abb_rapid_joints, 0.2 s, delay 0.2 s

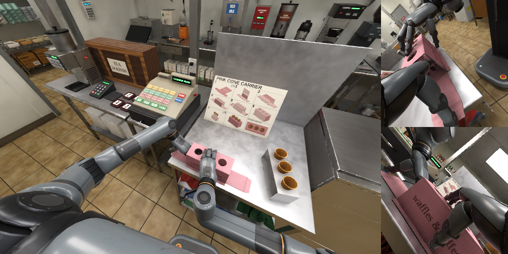R joints 21 27 -80 103 -51 -78 85, 458 32 948, 62 -10 -78, 78 20 59, 96, tips 17 -13 122, 29 109 122, 6 107 125, -18 107 121. L joints 24 42 -32 93 83 -80 -74, 498 177 880, 0 0 -100, 23 97 0, 96, tips 17 37 106, 32 -130 107, 6 -131 107, -20 -131 104. Torso joints 773. Base. Camera 127 22 1529, 67 20 -72, 28 -96 0
T_ROB_R: MoveAbsJ [21.2,26.7,-80.1,103.5,-51.1,-78.1,84.7], vmax, fine, tool0;
T_ROB_R: g_MoveTo 96.0;
T_ROB_R: Set_thumb [17.1,-12.6,121.9];
T_ROB_R: Set_index [29.4,109.1,122.1];
T_ROB_R: Set_middle [5.6,107.2,124.9];
T_ROB_R: Set_ring [-18.0,106.9,120.8];
T_ROB_L: MoveAbsJ [23.8,42.1,-32.2,92.5,83.4,-79.5,-74.4], vmax, fine, tool0;
T_ROB_L: g_MoveTo 96.0;
T_ROB_L: Set_thumb [16.7,37.1,106.0];
T_ROB_L: Set_index [31.8,-129.9,106.6];
T_ROB_L: Set_middle [5.6,-131.1,107.0];
T_ROB_L: Set_ring [-20.5,-130.5,103.8];
Set_torso [773.0];
Set_base [0.0,0.0,0.0];

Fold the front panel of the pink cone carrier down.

T_ROB_R: MoveAbsJ [21.0,26.5,-80.4,102.4,-51.0,-77.5,85.1], vmax, fine, tool0;
T_ROB_R: g_MoveTo 90.5;
T_ROB_R: Set_thumb [16.4,-12.5,122.3];
T_ROB_R: Set_index [29.4,105.6,122.9];
T_ROB_R: Set_middle [5.6,106.2,124.9];
T_ROB_R: Set_ring [-18.0,107.1,120.8];
T_ROB_L: MoveAbsJ [24.0,42.0,-32.7,92.3,82.8,-79.6,-74.1], vmax, fine, tool0;
T_ROB_L: Set_thumb [16.7,37.3,105.6];
T_ROB_L: Set_index [31.4,-129.2,107.1];
T_ROB_L: Set_middle [5.6,-128.1,108.9];
T_ROB_L: Set_ring [-20.8,-130.5,103.7];
